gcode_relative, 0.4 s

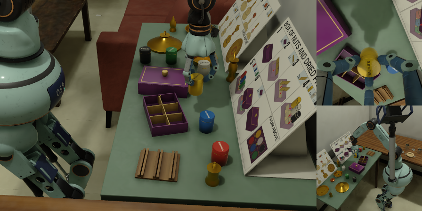R 512 -24 905, 1 -1 -100, 45 -89 1, 37, tips 0 -27 145, 23 13 145, -23 13 145. Base. Camera 460 -941 1476, -6 80 -60, 100 7 0

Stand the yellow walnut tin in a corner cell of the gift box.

G91 G1 X-70.0 Y9.7 Z-18.9 A0.3 B0.3 C2.8 S22.2
